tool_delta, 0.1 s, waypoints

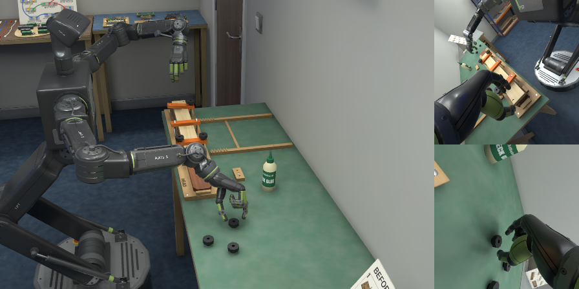R 50 877 1135, 11 83 -55, 98 0 19, 26, tips 15 19 124, 15 76 126, 7 44 73, -10 40 64, -22 39 57. L -183 743 1953, 0 100 0, 7 0 100, 38, tips 14 -20 124, 24 -73 126, 6 -73 126, -10 -40 66, -21 -39 59. Base. Camera 916, 0 48 87, 100 0 0

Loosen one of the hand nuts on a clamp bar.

R494500493500526500499t500499500i500499500m500500501r500500502l501500502 L449437502501499568499t500500501i500500500m500500500r500500500l499500500 B500501500
